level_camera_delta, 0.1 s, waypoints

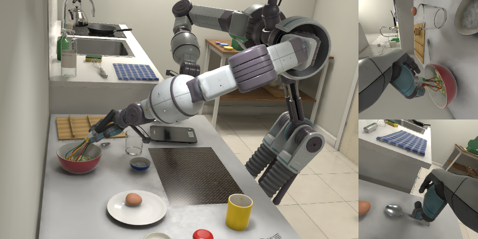R 20 717 1997, -23 97 -2, -12 -1 99, 18, tips 24 32 133, 25 85 135, 9 54 93. L -253 669 1413, -81 57 -9, 7 -5 -100, 48, tips 21 -24 153, 29 -92 154, 6 -92 154. Base. Camera 808, 4 37 93, 99 -11 0

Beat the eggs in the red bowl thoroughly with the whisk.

R500501500500500501501t500499500i500500500m500500500 L500500500500500500493t500496500i500504500m500504500 B500500500
